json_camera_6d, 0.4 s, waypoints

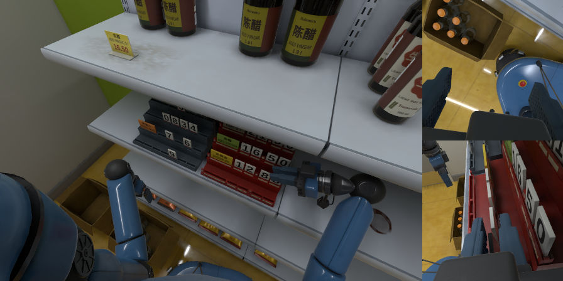R 205 106 605, -80 -6 59, 47 -69 56, 19. L -306 239 799, 0 63 78, 99 11 -10, 94. Base. Head 13 51. Camera 1556, 0 -63 -77
{"right": {"position": [0.205, 0.106, 0.605], "rotation": [-0.372, -0.726, -0.579, 0.465, -0.685, 0.560], "gripper": 0.019}, "left": {"position": [-0.306, 0.239, 0.799], "rotation": [0.152, -0.767, 0.624, 0.988, 0.115, -0.099], "gripper": 0.094}, "base": [0.000, 0.000, 0.000], "head": [0.221, 0.886]}

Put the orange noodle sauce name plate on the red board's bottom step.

{"right": {"position": [0.064, 0.042, 0.623], "rotation": [-0.410, -0.716, -0.565, 0.462, -0.697, 0.549], "gripper": 0.019}, "left": {"position": [-0.307, 0.239, 0.799], "rotation": [0.152, -0.767, 0.624, 0.988, 0.115, -0.100], "gripper": 0.094}, "base": [0.000, 0.000, 0.000], "head": [0.221, 0.886]}
